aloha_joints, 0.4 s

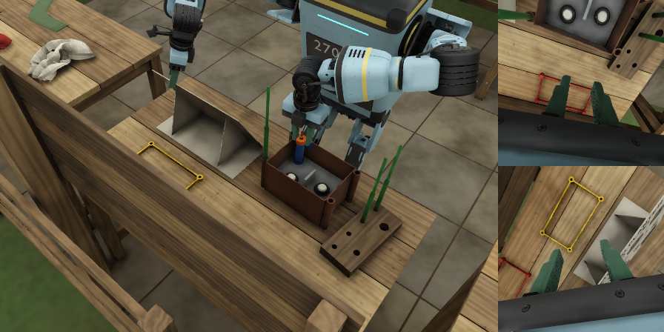R joints 124 56 -105 105 -96 91 -87, 495 -351 394, 21 -23 -95, -71 -70 1, 53. L joints 130 24 -113 103 112 -76 -104, 435 95 374, 1 2 -100, -10 100 2, 30. Torso joints 496. Base. Camera 1146 498 1195, -50 -42 -76, -64 77 0
[2.272, 0.425, -1.974, 1.798, 1.950, -1.321, -1.809, 0.27, 2.162, 0.972, -1.827, 1.832, -1.676, 1.595, -1.520, 0.48, 0.496, 0.000, 0.000, 0.000]

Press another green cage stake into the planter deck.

[2.272, 0.426, -1.974, 1.799, 1.949, -1.320, -1.809, 0.27, 2.162, 0.970, -1.827, 1.831, -1.675, 1.595, -1.519, 0.48, 0.496, 0.000, -0.001, 0.056]
